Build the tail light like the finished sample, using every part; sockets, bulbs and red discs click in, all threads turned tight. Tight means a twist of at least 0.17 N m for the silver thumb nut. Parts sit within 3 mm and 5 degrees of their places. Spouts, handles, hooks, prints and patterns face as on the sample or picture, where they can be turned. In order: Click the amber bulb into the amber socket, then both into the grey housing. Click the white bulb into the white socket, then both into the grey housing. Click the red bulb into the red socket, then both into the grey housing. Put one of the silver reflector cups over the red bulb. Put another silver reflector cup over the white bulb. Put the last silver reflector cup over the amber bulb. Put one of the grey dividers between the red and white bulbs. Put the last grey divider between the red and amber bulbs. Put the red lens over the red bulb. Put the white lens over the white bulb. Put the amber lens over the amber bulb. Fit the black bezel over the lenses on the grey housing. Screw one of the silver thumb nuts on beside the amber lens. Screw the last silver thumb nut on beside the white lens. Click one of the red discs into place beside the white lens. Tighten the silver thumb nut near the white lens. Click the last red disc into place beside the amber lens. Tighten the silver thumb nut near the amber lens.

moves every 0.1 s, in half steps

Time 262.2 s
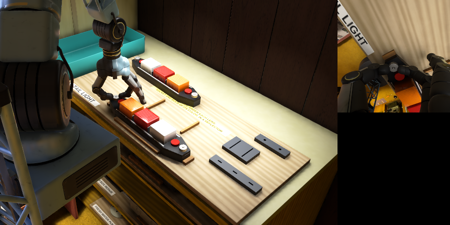C537 R458695527503600501598497522017t500479657i530595676m500519660r470596676e432520487

hold
R500500500500500500500
hold
Rt500514492m500478488r500499500
Rt500506497m500489495
R500498500t500499500m500499500r500501500
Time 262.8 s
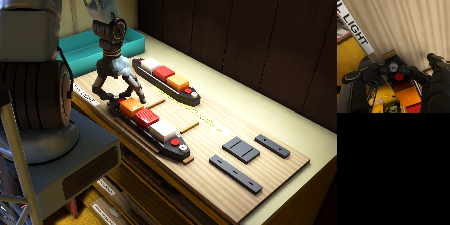C537 R458695527503600501597497523017t500478658i530595676m500519660r470595676e432520487

Rm500501500r500501500
Rt500499500
Rt500499500m500501500
Rt500498500m500502500
Rt500494500i500505497m500506500r500505497
R500498500t500491500i500516491m500509499r500516491
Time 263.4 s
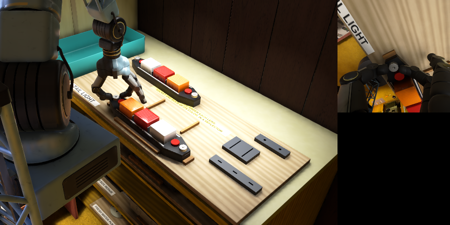C537 R458695527503600501597497523026t500474657i530597675m500524660r470598675e432519487

R500484500t500493501i500517491m500507500r500520488
R500466500t500500501i500521487m500499500r500517489
R497442501t500499500i500515489m500500501r500513490
R494422506t500496500i500510492m500504500r500509492
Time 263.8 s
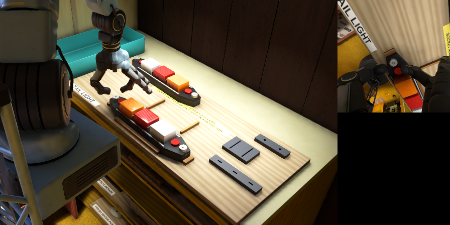C537 R458688527503600501597497523033t500471658i530620661m500527660r470618663e430515483

R484410516t500492501i500504496m500508501
R477408526t500489507i500505496m500511506r500504497
R473416533t500488511m500511511
R471428533t500489514i500504496m500510514
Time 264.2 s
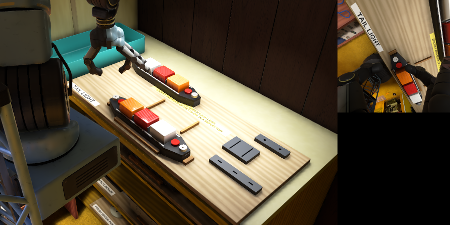C537 R453668533503600501597497523059t500458666i530624658m500541669r470625657e422506472

R474448528t500490512m500509511
R481468519t500492508i500501499m500508507
R490484512t500495503
hold
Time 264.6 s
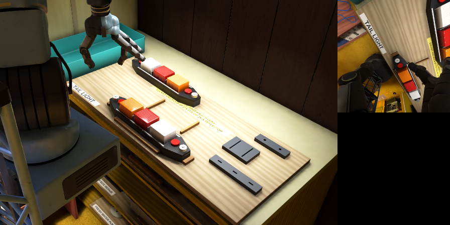C537 R449662536503600501597497523078t500448676i530625657m500550678r470625657e419503468

hold
Rt500500499
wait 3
R500502500
hold
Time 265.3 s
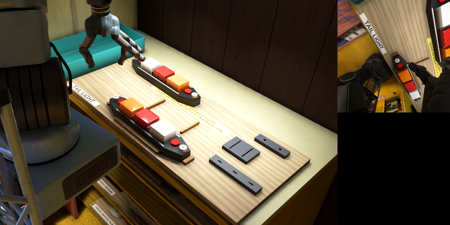C537 R449662536503600501597497523080t500448675i530625657m500551678r470625657e419503468

hold
hold
hold
hold
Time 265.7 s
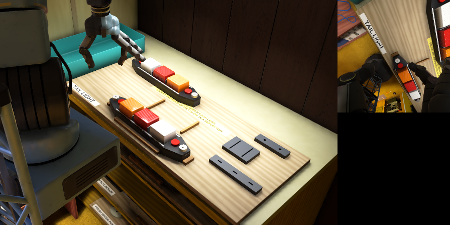C537 R449662536503600501597497523080t500448675i530625657m500551678r470625657e419504468

hold
hold
hold
hold
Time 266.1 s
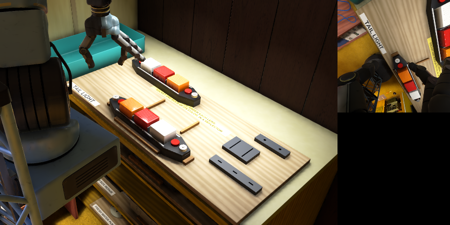C537 R449662536503600501597497523080t500448675i530625657m500551678r470625657e419504468

done
